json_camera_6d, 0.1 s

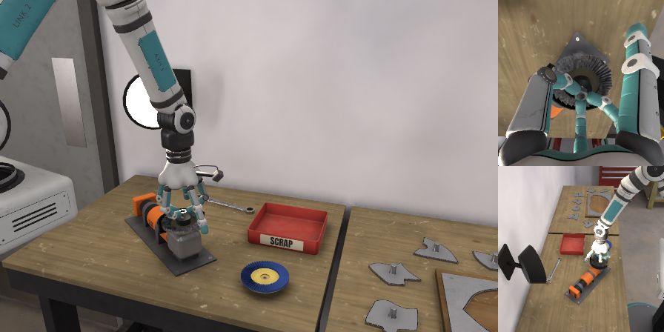R -168 123 1022, 0 93 36, -94 13 -33, 16, tips 0 -15 132, 96 -31 142, 10 13 132, -10 13 132, -97 -32 142. Base. Camera 1480, 0 -93 -37
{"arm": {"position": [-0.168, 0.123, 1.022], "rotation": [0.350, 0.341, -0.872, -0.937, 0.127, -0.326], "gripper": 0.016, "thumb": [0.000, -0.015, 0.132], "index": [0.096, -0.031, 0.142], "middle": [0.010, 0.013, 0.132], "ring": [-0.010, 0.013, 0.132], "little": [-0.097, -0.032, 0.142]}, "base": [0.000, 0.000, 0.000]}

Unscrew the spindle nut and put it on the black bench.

{"arm": {"position": [-0.168, 0.122, 1.020], "rotation": [0.500, 0.315, -0.807, -0.866, 0.182, -0.466], "gripper": 0.001, "thumb": [0.000, -0.011, 0.129], "index": [0.096, -0.031, 0.142], "middle": [0.007, 0.010, 0.129], "ring": [-0.007, 0.011, 0.130], "little": [-0.097, -0.032, 0.142]}, "base": [0.000, 0.000, 0.000]}
